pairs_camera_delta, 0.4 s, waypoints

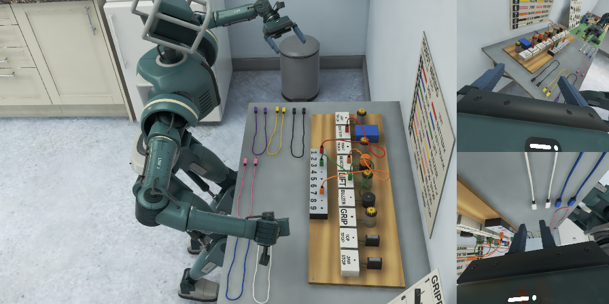R 130 218 1530, 16 6 99, -98 10 15, 27. L 240 -416 1999, 47 80 -37, -88 39 -29, 110. Base. Camera 1293, -11 -73 -67

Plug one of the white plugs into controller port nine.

R: position x=+0 y=+24 z=+15 rotation rx=+4.4 ry=-0.2 rz=+4.7 | L: position x=+0 y=+0 z=+0 rotation rx=-0.8 ry=-0.2 rz=-0.3 | base forward=+0 left=+0 turn_left=+0.0
